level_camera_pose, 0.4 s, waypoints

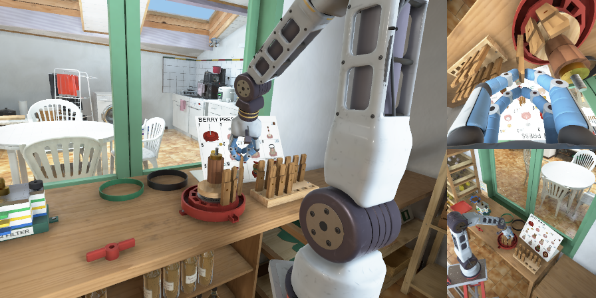R 79 245 810, -1 91 42, -100 1 -2, 4, tips 19 -9 146, 18 10 146, -18 5 146, -18 -6 146. Camera 437, 2 28 96, 100 -7 0
R520561452499591542400501498004t500500500i500500500m500500500r500500500

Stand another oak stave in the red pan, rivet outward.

R518561453498591542400500496000t500511494i500482492m500484492r500516492
